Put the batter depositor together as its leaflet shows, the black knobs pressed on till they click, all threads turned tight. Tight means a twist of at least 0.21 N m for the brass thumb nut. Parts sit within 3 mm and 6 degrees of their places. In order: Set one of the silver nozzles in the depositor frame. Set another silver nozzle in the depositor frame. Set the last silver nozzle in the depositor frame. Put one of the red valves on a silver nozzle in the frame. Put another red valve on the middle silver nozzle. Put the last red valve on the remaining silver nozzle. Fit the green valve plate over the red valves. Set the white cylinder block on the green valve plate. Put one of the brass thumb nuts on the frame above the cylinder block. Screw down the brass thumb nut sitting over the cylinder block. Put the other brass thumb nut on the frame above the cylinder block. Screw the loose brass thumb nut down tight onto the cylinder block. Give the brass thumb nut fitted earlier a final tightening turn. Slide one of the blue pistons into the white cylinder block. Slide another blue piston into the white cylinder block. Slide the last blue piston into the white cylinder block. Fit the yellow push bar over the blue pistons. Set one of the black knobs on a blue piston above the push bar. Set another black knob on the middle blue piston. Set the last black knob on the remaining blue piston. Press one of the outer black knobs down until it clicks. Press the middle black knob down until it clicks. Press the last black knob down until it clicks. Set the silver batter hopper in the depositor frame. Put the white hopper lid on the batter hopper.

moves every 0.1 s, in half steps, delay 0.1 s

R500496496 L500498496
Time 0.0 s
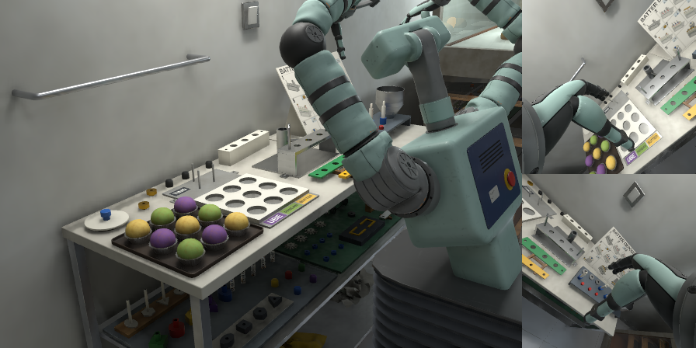C521 R614551647500600500423500564081t513490603i520589604m505590605e680554605 L539550584500600500577500436081t513510603i518411604m503410605e520534510

hold
Ri501500500
Rm501500500
Ri502500500m502500500
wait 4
R500502500i500499500 L497498494
R490522513500502500500t500506501i500491501m500494500e497524533 L484504472
R478546526500504500500t500511501i500486501m500488500e496538551 L466512448500498500500
R466566538500504500500t500512501i500486501m500488500 L450516431
R460576544500504500500t500512500i500488500m500488500 L443518420500498500500
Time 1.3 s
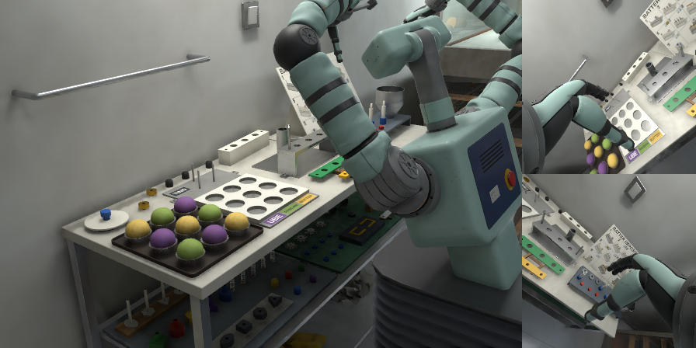C521 R611556651500600500424500565075t513495604i520581605m505584605e680559611 L535552579500600500578500437081t513510603i518411604m503410605e515535505

R462578545503504499500t500511500i500496500m500488500 L442520413
R464578546503506499500t500505500i500496500m500495500 L442522413498498499500e450532422
R463580548502506501500t500505500i500497500m500495500 L442520413498496499500e455538423
R462582549500506500500t500506500 L441520415
R462582549500506500500t501523497i499489499m500490498 L440522416
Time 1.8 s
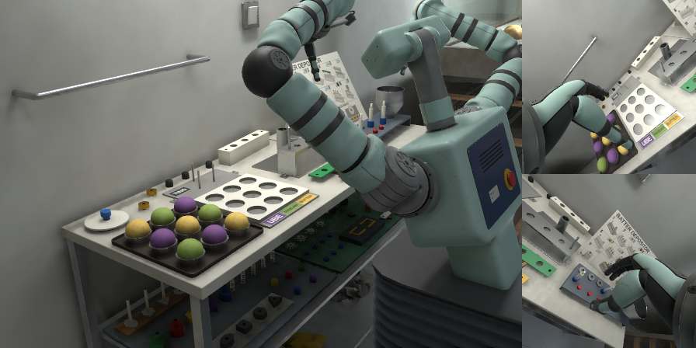C521 R600579664500600500427500568050t513508605i520570606m505571605e678565618 L519558556500600501579500438081t513510603i518411604m503410605e501542482

R462582549502506501500t500503500i500498500m500498500 L439522414497498501500
R465582549502506501500t500496500i500501500m500501500 L440520412
R465580549502506501500i501505500m500504501 L441522415498496499500
R462580549503506499500 L441522415
R462582549503506499500 L441520415
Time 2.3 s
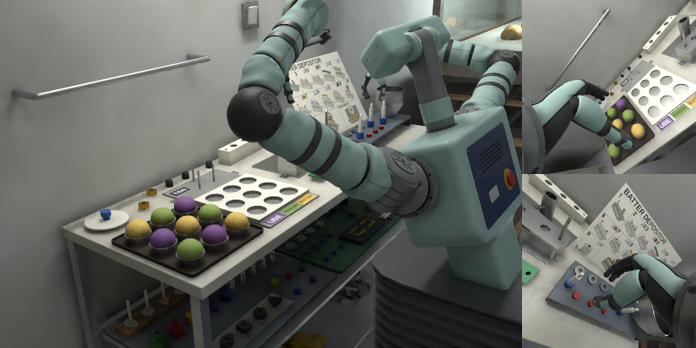C521 R590603679500600499431500572042t513513604i520567605m505568605e671571628 L502565533500600500580500440081t513510603i518411604m503410605e496555457

R465580549502506501500 L442520417499498502500
R468576546502506501500 L443522416499496502500
R472564539502506501500 L443522416
R479550532 L443520416500498500500
R490526517 L443520416500498500500
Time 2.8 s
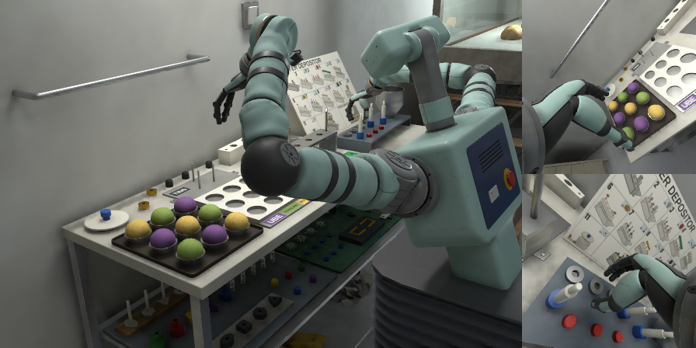C521 R580624692500600500434500575045t513510604i520568605m505568605e661582638 L486572510500600500581500442081t513510603i518411604m503410605e503569434

L446520422
R503496499 L456516433499498502500
L466512448
L481506473497498501500
L495500493
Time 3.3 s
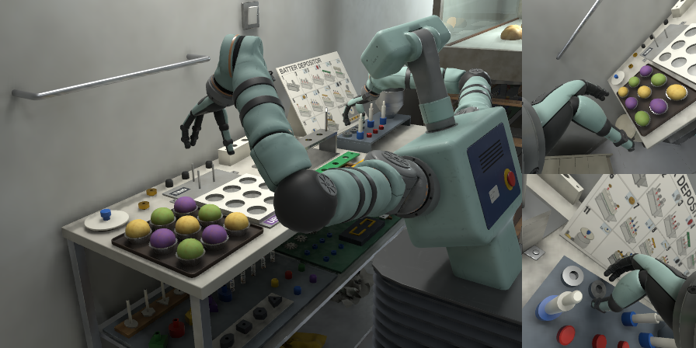C521 R578628694500600500435500576045t513510604i520568605m505568605e658585640 L472578490500600501582500443081t513510603i518411604m503410605e515576421

hold
hold
hold
hold
L502496497
R504494498 L504494498e493504505
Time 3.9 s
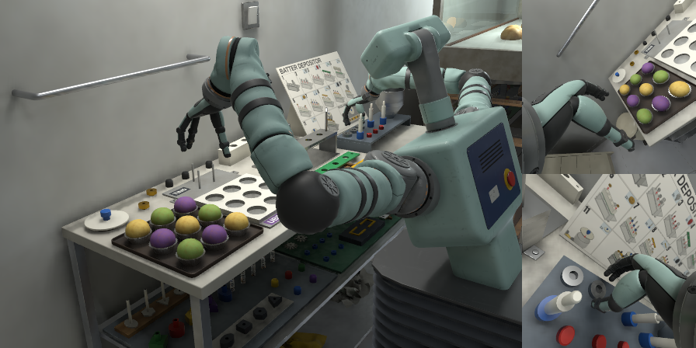C521 R578628694500600500435500576045t513510604i520568605m505568605e658585640 L471578490500600500582500443081t513510603i518411604m503410605e515576421

hold
hold
hold
R501496498
R501500498
R500510500500502500500
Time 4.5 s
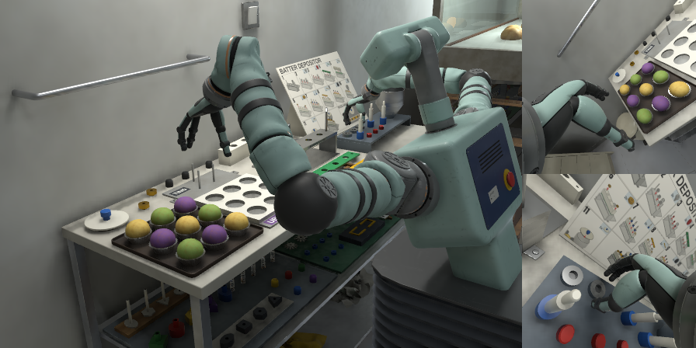C521 R578628694500600500435500576045t513510604i520568605m505568605e659585640 L471578489500600500582500443081t513510603i518411604m503410605e514577421

R499518502
R500518500
R501512498
R501504498
hold
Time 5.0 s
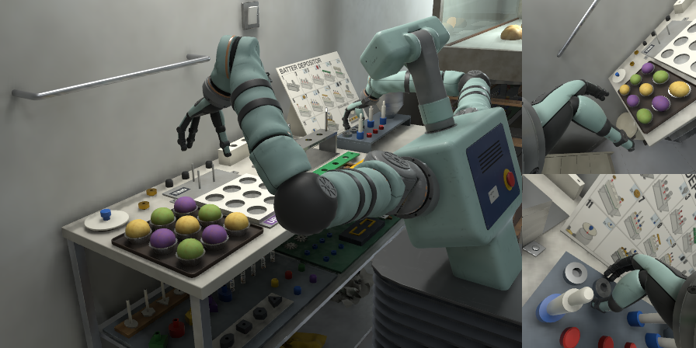C521 R578632694500600500435500576045t513510604i520568605m505568605e658586640 L471578490500600499582500443081t513510603i518411604m503410605e514577421

hold
Rt500503500i500498500m500498500
Rt500506500i500495500m500495500
Rm500495500
Rt500505500i500495500m500495500
Rt500504500i500495500m500495500
Rt500504500i500495500m500495500
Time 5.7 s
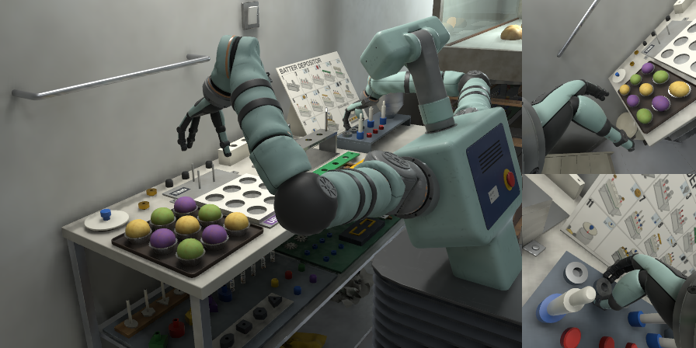C521 R578632694500600500435500576035t513516605i520563605m505563605e658586640 L471578489500600499582500443081t513510603i518411604m503410605e514577421

Rt500504500i500495500m500495500
Rt500504500i500495500m500495500
Rt500502500i500499500m500499500
Rt500508498i499497499m500497498
Rt501514496i499495498m500494497
Rt501515496i499494498m500493497
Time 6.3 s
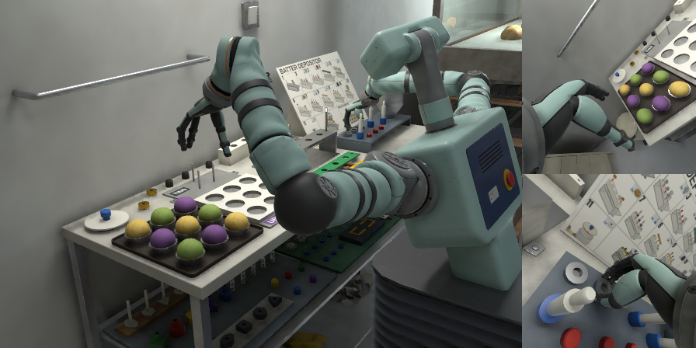C521 R578632694500600500435500576027t513519605i520559605m505559605e658586640 L471578489500600499582500443081t513510603i518411604m503410605e514577421

R501494498t501515496i499492498m500492497
R501478498m500492498
R501458498
R501438498
R502424497
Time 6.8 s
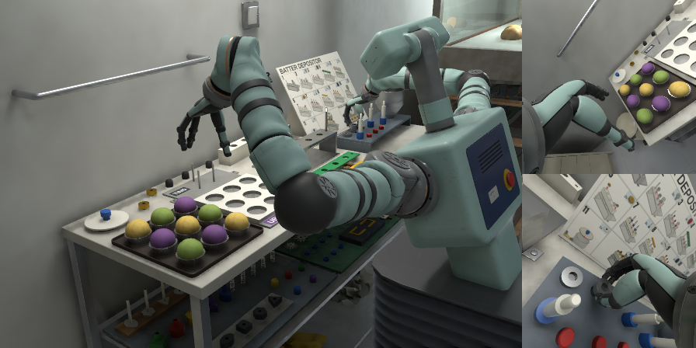C521 R578627694500600500435500576026t513520604i520558605m505558605e658585640 L471578490500600499582500443081t513510603i518411604m503410605e514577421

R499408495
R495396493
R490390485498498499500
R484392477498494499500
R468406460500492500500
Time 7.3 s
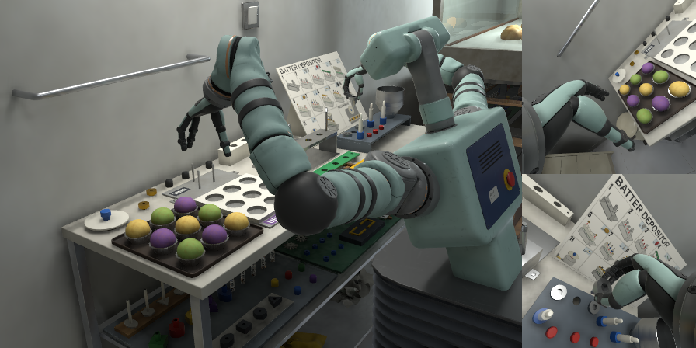C521 R576600692500600499434501575026t513520604i520558605m505558605e654582641 L471578490500600499582500443081t513510603i518411604m503410605e514577421

R453424445502490501500e451480508
R443458432502488501500e456488509
R435492420500486500500e461498507
R432516418500488500500e460504509
R430522417500488500500
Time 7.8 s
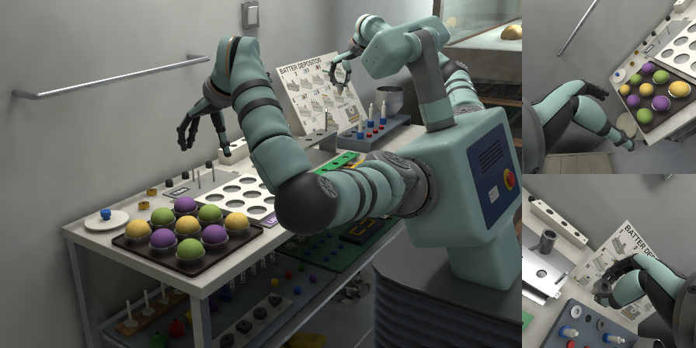C521 R561588674500600500426500568026t513520604i520558605m505558605e643579643 L471578489500600499582500443081t513510603i518411604m503410605e514577421

R430522417500486500500
R432524418499486502500
R432522418499488502500
R432522418497488501500
R432526418500486500500
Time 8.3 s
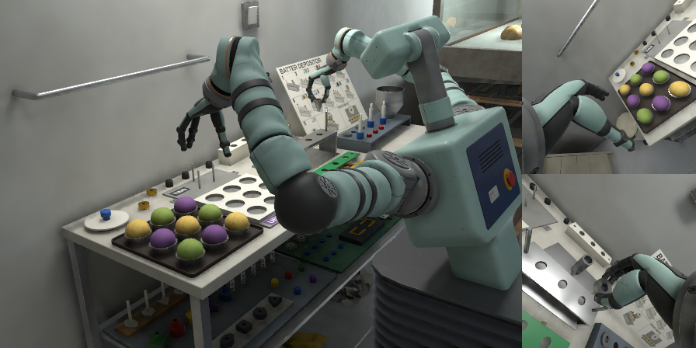C521 R541596652500600501419500559026t513520604i520558605m505558605e629581645 L471578489500600499582500443081t513510603i518411604m503410605e514577421

R435534420500486500500
R444544433499488502500
R457556447499490502500 L503496499
R475556467
R490548482
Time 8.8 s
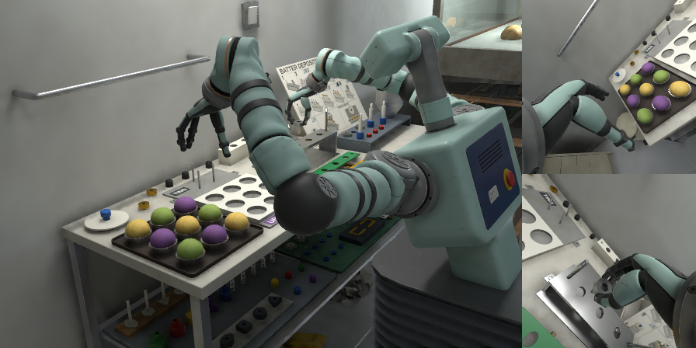C521 R525609634501600500413500550026t513520604i520558605m505558605e614586644 L471578489500600500582500443081t513510603i518411604m503410605e514577421

R499528495
hold
hold
R503496499
hold
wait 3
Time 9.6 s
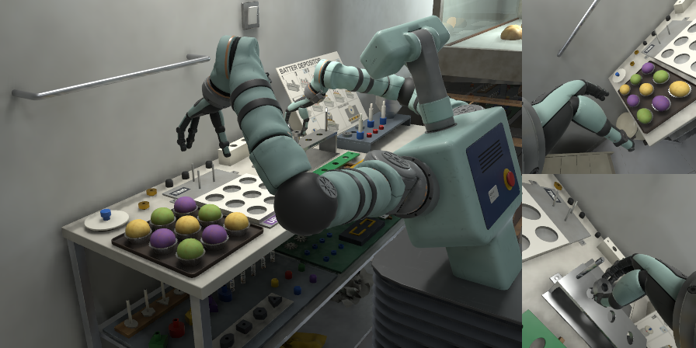C521 R524614632500600500413500550026t513520604i520558605m505558605e612590645 L471578489500600500582500443081t513510603i518411604m503410605e514577421

hold
R503496502
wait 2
R503500499503500499500
R503504499505500499500
R503512499
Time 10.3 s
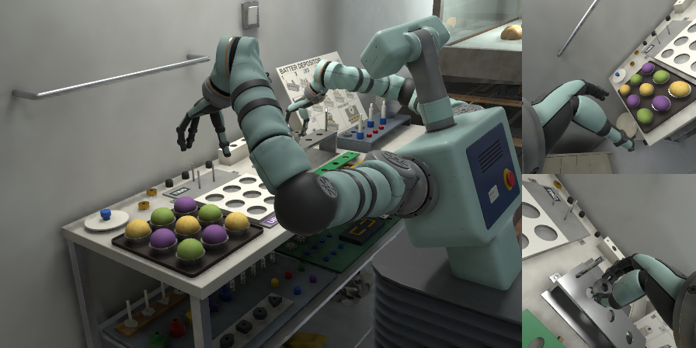C521 R524615633501600502413500550026t513520604i520558605m505558605e613590645 L471578489500600500582500443081t513510603i518411604m503410605e514577421

R503522499
R503526499
R503524499
R503518499
R503512499
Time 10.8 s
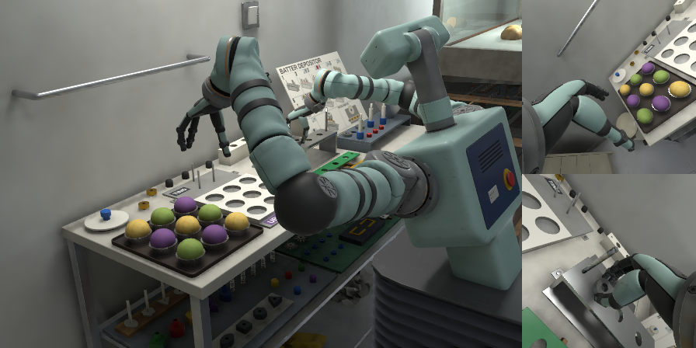C521 R524621633501600503413500550026t513520604i520558605m505558605e613593645 L471578489500600500582500443081t513510603i518411604m503410605e514577421

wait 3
R503500499t500507499i500497500m500496499
Rt500501500i500499500m500499500
Rt500499500i500501500m500501500
R502498501t500498500i500502500m500502500
Rt500498500i500503500m500503500
Rt500498500i500503500m500503500
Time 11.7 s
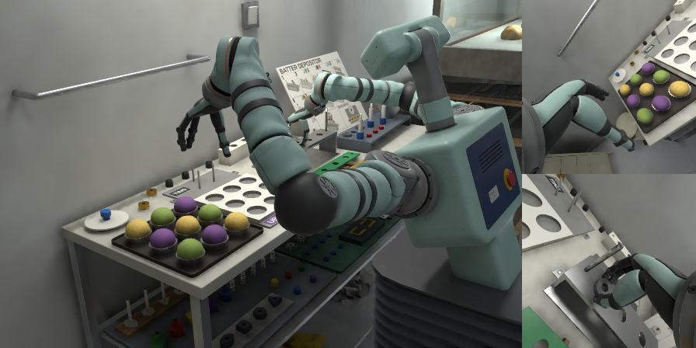C521 R524623633501600503413500549029t513518604i521559605m505560606e613594645 L471578489500600500582500443081t513510603i518411604m503410605e514577421

R503494499t500492500i500507500m500508500
R503488499t500491500i500507500
R504466500t500494500
R507442504
R515424514500506500500
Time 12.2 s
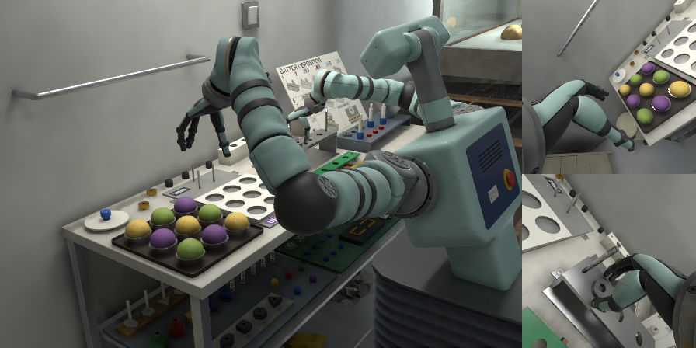C521 R524620633501600502413500550045t513510604i521567605m506568606e613592645 L471578489500600500582500443081t513510603i518411604m503410605e514577421

R528414528500512500500
R544426544501522498500t500501500i499500500
R560446560504532498500
R567466572504536498500
R569480575502536497500
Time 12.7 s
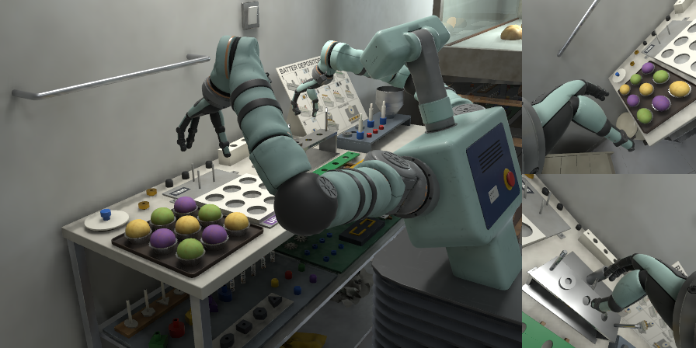C521 R533601643502600503422500563045t513510604i520568605m506569606e619581644 L471578489500600500582500443081t513510603i518411604m503410605e514577421

R571486576502536497500
R571490576502536497500
R572490575502536497500
R572492575502536497500
R569506573502536497500
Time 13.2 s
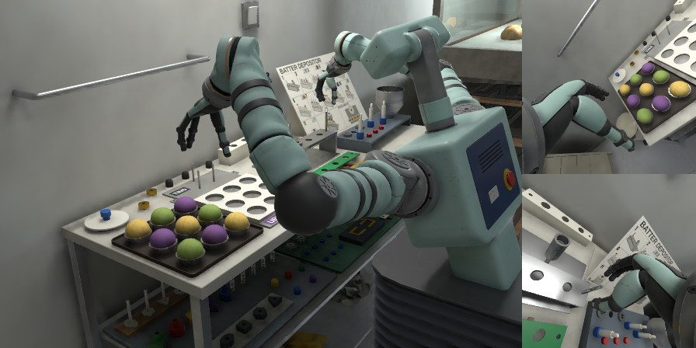C521 R553598664506600503449501586045t513511604i520568605m506569606e633577644 L471578489500600500582500443081t513510603i518411604m503410605e514577421

R564526570502536497500
R553552556503534495500
R540576542504530498500
R526588527503518499500
R517588515
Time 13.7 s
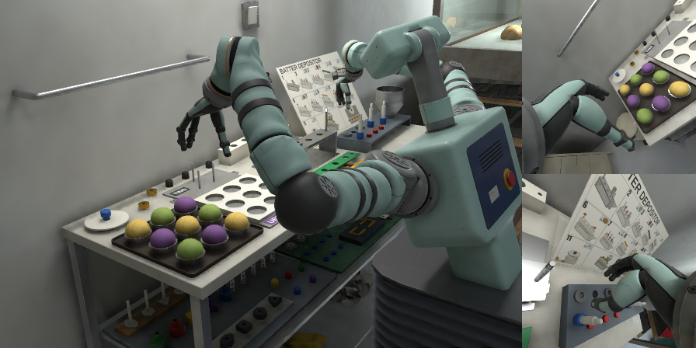C521 R568609681510600502479500598045t513511604i520568605m506569606e642580644 L471578489500600500582500443081t513510603i518411604m503410605e514577421

R510578506
R505560503
R503532499
hold
R501498498
